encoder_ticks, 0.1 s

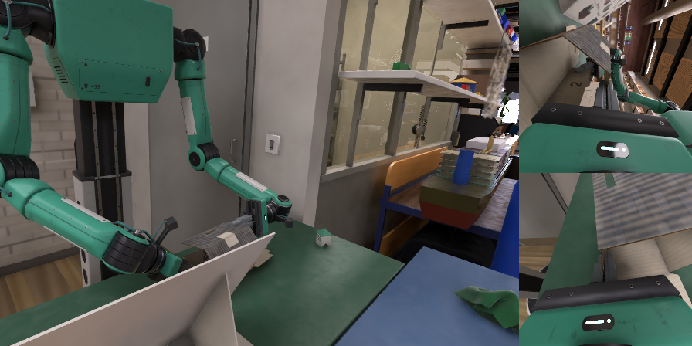R joints 13 8 -32 68 -109 69 85, 464 29 37, -16 80 -57, 98 21 2, 1. L joints 6 6 11 67 91 -99 -26, 482 170 129, 6 -100 -2, -15 -3 99, 1. Torso joints 893. Base. Camera 1081 -341 488, -69 69 -24, 69 72 7
2196,2138,1683,2823,812,2831,3016,1,2111,2116,2177,2809,3082,918,1752,1,893,0,0,2048

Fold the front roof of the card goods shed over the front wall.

2197,2138,1683,2821,815,2834,3015,0,2120,2119,2177,2809,3088,909,1820,0,893,0,0,2048
